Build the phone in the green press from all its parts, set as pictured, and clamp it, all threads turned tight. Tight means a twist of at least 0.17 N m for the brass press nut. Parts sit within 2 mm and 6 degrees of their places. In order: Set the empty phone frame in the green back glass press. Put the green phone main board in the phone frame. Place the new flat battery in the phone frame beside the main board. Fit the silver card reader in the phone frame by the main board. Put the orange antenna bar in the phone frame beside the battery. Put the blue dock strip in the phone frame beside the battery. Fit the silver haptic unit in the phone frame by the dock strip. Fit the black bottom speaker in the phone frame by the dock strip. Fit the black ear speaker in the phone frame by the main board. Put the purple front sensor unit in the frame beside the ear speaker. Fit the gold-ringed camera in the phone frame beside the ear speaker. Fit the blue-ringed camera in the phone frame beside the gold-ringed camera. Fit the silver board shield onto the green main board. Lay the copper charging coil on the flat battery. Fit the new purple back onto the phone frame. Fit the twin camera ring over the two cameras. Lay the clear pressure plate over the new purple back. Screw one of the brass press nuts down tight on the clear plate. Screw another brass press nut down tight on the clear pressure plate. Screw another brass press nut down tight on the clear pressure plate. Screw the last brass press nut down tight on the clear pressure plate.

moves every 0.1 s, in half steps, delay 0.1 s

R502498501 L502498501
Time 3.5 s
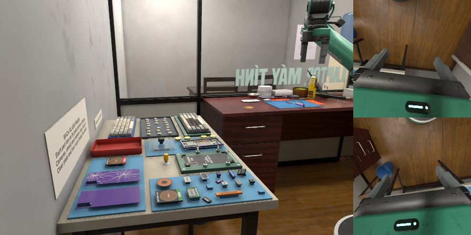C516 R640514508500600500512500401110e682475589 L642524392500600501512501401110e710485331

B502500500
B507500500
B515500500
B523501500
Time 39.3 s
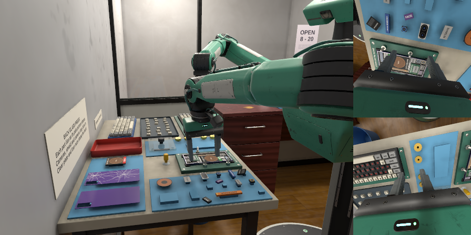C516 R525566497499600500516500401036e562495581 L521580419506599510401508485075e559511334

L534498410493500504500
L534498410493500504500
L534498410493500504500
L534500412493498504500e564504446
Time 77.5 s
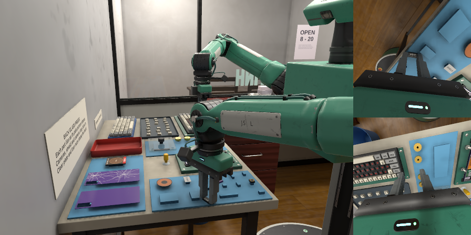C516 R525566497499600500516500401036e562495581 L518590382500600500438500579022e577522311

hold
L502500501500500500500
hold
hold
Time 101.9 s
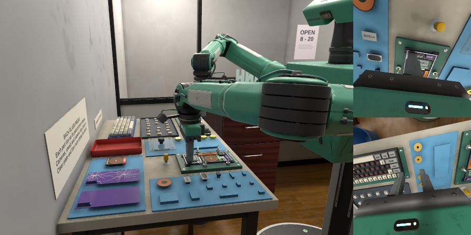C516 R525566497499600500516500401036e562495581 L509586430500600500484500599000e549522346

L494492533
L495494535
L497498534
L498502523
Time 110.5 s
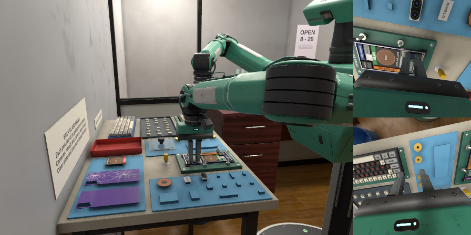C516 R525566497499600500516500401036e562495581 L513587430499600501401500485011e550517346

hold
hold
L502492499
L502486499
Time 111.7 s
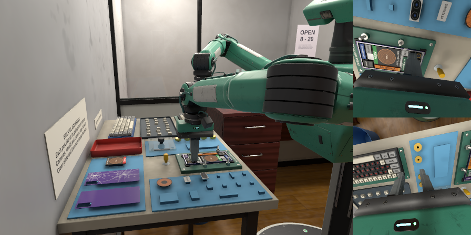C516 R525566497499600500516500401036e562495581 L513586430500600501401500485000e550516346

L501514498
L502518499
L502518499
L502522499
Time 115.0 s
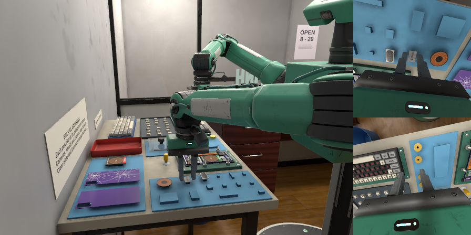C516 R525566497499600500516500401036e562495581 L506589404500600501401500484024e560520329

hold
L502498499498500501497
hold
hold
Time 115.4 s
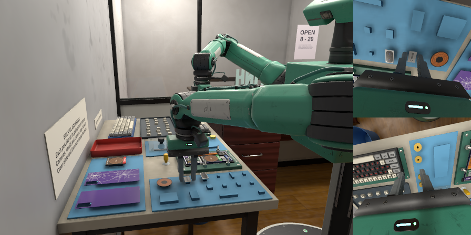C516 R525566497499600500516500401036e562495581 L506589404500600500401500484024e560520329

hold
hold
L502498499501500502497
hold
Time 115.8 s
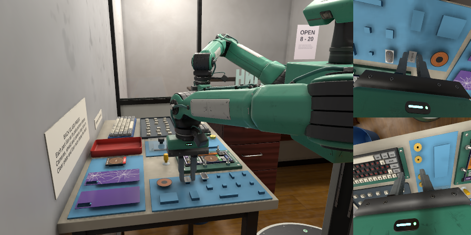C516 R525566497499600500516500401036e562495581 L506589404500600500401500484018e560520329

L502498499500500500497
hold
hold
L502498499
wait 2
L502490499e501490502
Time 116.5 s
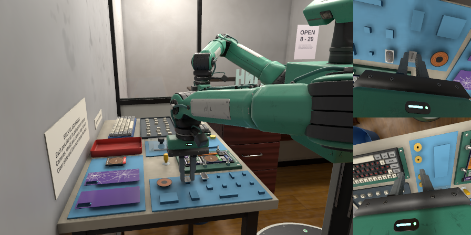C516 R525566497499600500516500401036e562495581 L506589404499600500401499484017e560520329

L502482501
L503476512
L506478523
L509484543
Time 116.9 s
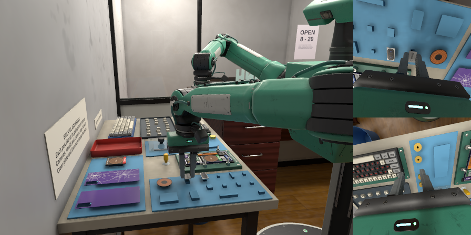C516 R525566497499600500516500401036e562495581 L506586405499600500401499484017e560518330

L513492563
L513498573
L514498575e468494552
L514498575e469494554
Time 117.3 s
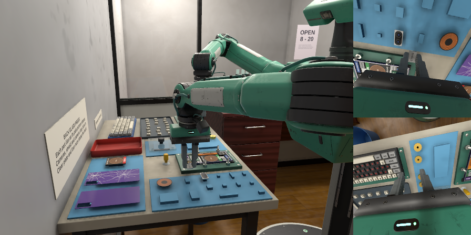C516 R525566497499600500516500401036e562495581 L508584417499600500401499484017e555517337

L514498575e469496556
L515500571e473500553
L512500561e477500547
L508504539e484504533
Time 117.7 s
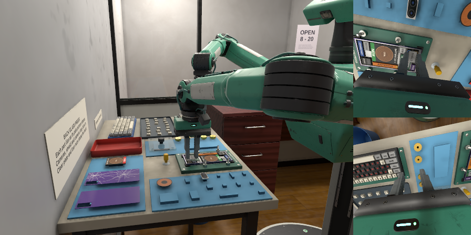C516 R525566497499600500516500401036e562495581 L511584432499600500401499484017e549515349

L506508521e491506519
L503510505
L502508499
L501506498
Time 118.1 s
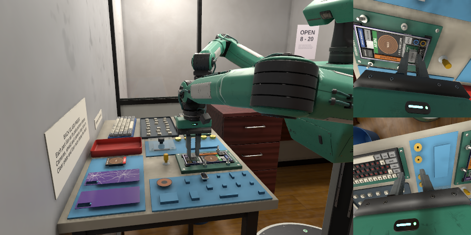C516 R525567497499600500516500401036e562495581 L512586438499600500401499484017e547516353

hold
hold
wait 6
L504500499
L504502499
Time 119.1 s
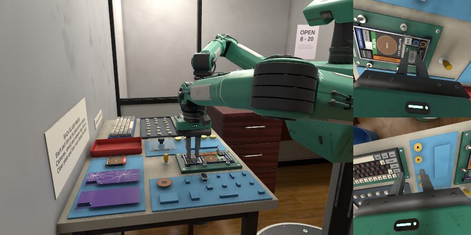C516 R525566497499600500516500401036e562495581 L512587438499600500401499484017e547516353

hold
hold
L501498498500500500504
hold
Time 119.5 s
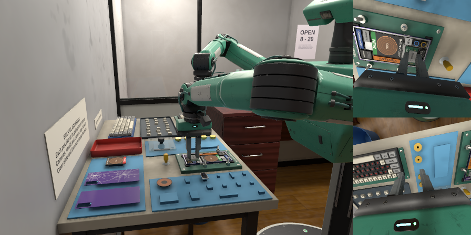C516 R525566497499600500516500401036e562495581 L512587438499600500401499484018e547517353

hold
L502492499
L502486499
L502488499
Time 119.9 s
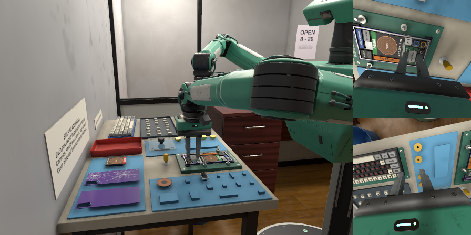C516 R525566497499600500516500401036e562495581 L512587438500600500401500484021e547516353

hold
hold
L501500498502500499479
hold
hold
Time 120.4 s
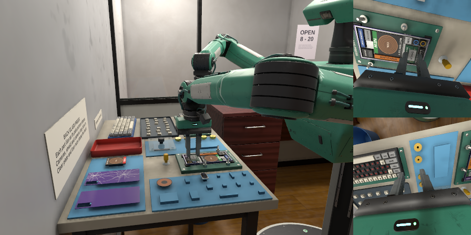C516 R525566497499600500516500401036e562495581 L512586438500600500401500484021e547516353

L502502499
L502508499
L502514499
L504516499
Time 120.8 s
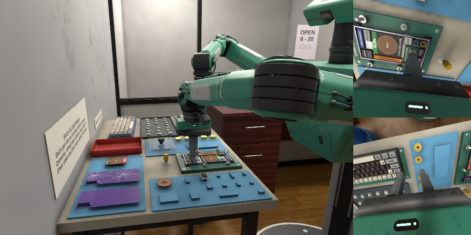C516 R525566497499600500516500401036e562495581 L512587438500600501401500484000e547517353

L504520499
L503524497
L503526497
hold
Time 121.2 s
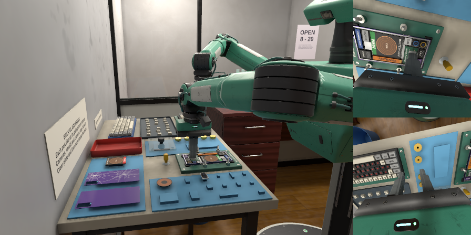C516 R525566497499600500516500401036e562495581 L512588438499600501401499484000e547517353

hold
L504514499
L504504499
L504494499
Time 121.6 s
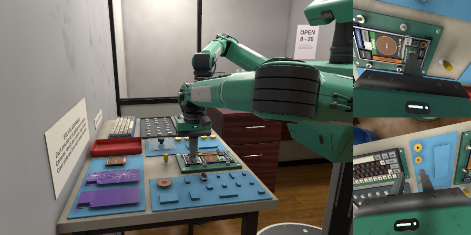C516 R525567497499600500516500401036e561495581 L512588438499600501401499484000e547518353

L504486499
L504478499e502484501
L501472498
L497468490
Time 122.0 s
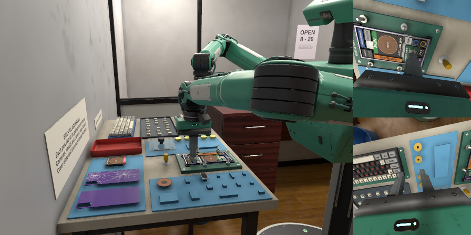C516 R525566497499600500516500401036e562495581 L512585438500600501401500484000e547516353

L490468478500500500540
L478478458500500500540
L469490440500500500540
L462498427500500500527
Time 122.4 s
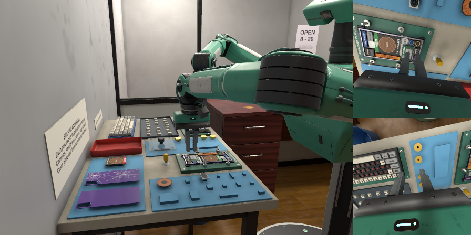C516 R525566497499600500516500401036e562495581 L510580434500600501401500484023e549514350

L458500422e519506462
L458500422
L459496424
L458498422
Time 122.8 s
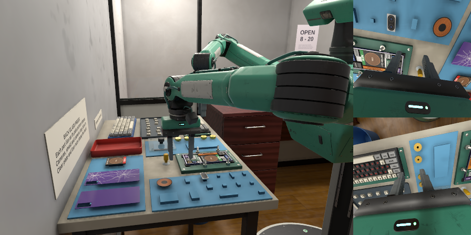C516 R525566497499600500516500401036e562495581 L501580418500600501401500484050e553515342

L461498425
L466502437499500502500
L475506455e506504490
L487518474
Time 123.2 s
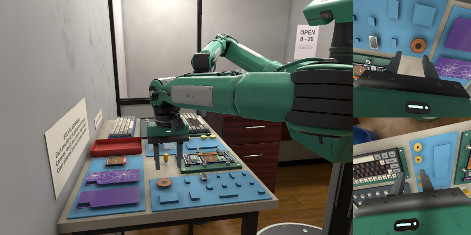C516 R525566497499600500516500401036e562495581 L492580403500600501401500484050e556518336

L497528488
L501530496
L502522499
L502510501
